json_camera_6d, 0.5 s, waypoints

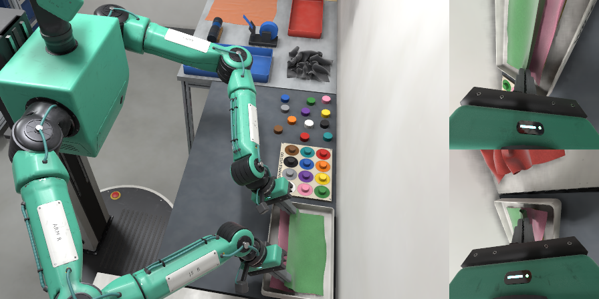R 160 336 1099, 65 59 48, -74 33 59, 2. L 196 179 1237, 65 59 49, -74 33 59, 2. Base. Camera 1092, 0 -66 -75
{"right": {"position": [0.160, 0.336, 1.099], "rotation": [-0.181, 0.738, -0.650, -0.738, 0.334, 0.586], "gripper": 0.002}, "left": {"position": [0.196, 0.179, 1.237], "rotation": [-0.185, 0.740, -0.647, -0.741, 0.328, 0.586], "gripper": 0.002}, "base": [0.000, 0.000, 0.000]}

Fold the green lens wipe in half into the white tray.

{"right": {"position": [0.149, 0.341, 1.109], "rotation": [-0.175, 0.735, -0.655, -0.704, 0.371, 0.605], "gripper": 0.000}, "left": {"position": [0.186, 0.184, 1.247], "rotation": [-0.183, 0.741, -0.646, -0.704, 0.359, 0.612], "gripper": 0.000}, "base": [0.000, 0.000, 0.000]}
